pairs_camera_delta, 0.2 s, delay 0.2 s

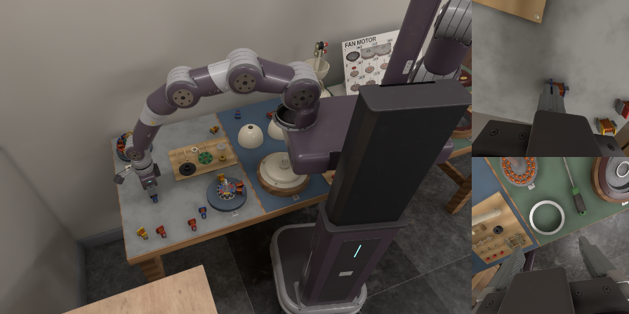R 682 -220 1162, 3 68 73, 100 -8 3, 94. L -302 123 1167, 2 68 73, 43 65 -62, 2. Base. Camera 967, -3 -68 -73

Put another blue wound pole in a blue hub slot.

R: position x=-1 y=+0 z=+0 | L: position x=+13 y=-30 z=-31 rotation rx=-0.2 ry=-2.5 rz=-3.0 grip=-2 | base forward=+0 left=+0 turn_left=+0.0
